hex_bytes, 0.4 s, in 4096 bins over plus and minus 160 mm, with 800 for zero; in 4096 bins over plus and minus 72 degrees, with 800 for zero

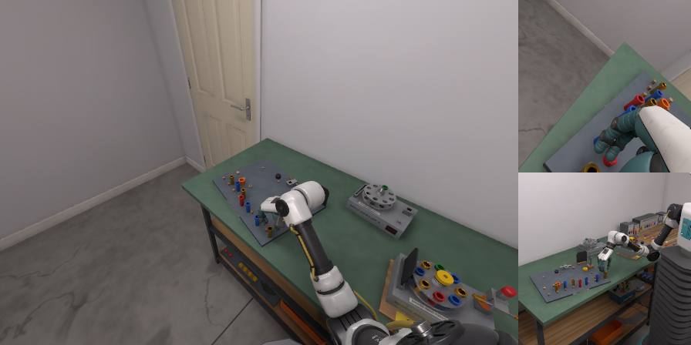R 40 582 438, 0 100 0, -77 0 63, 33, tips 15 23 124, 24 71 125, 6 71 125, -10 40 66, -21 39 60. Base. Head -22 38. Camera 1524, 0 62 78, 100 0 0

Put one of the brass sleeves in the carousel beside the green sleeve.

8047FC89F800800800A78800800800800800800800800800800800800800800800800800800800800
